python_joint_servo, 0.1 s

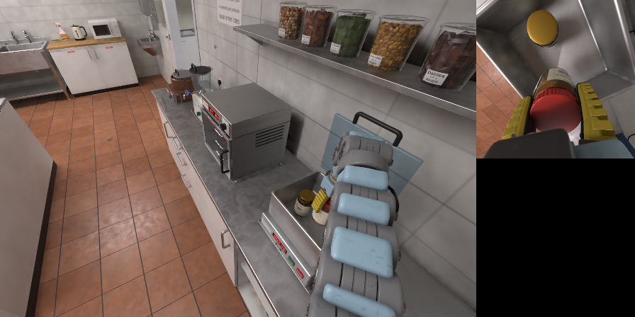R joints -8 33 -27 1 7 -33 -37, 557 504 299, -1 1 -100, 99 17 -1, 66. Torso joints 440. Base. Camera 225 84 898, 5 75 -66, 100 -6 0
arm.servo_j([-0.132, 0.570, -0.473, 0.025, 0.126, -0.583, -0.645])
arm.gripper.move(0.066)
torso.move(0.440)
base.move(0.000, 0.000, 0.000)

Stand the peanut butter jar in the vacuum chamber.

arm.servo_j([-0.216, 0.562, -0.400, -0.006, 0.087, -0.540, -0.668])
arm.gripper.move(0.057)
